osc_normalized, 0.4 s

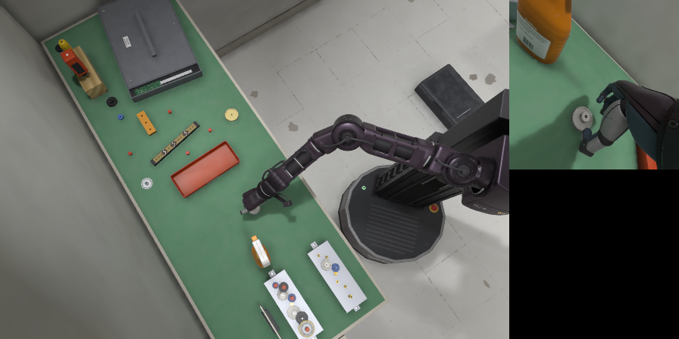R 282 -685 885, 0 0 -100, 72 -69 0, 34, tips 12 7 92, 13 71 93, 5 36 62, -8 34 55, -18 33 50. Base. Camera 483 -618 2234, -24 -8 -97, -29 96 0

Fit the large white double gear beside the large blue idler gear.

[0.005, -0.001, -0.126, 0.000, 0.000, 0.000, 0.16, 0.000, 0.000, 0.000, 0.000, 0.000, 0.000, 0.000, 0.000, 0.000, 0.000, 0.000, 0.000, 0.000, 0.000, 0.000, 0.000, 0.000, 0.000]
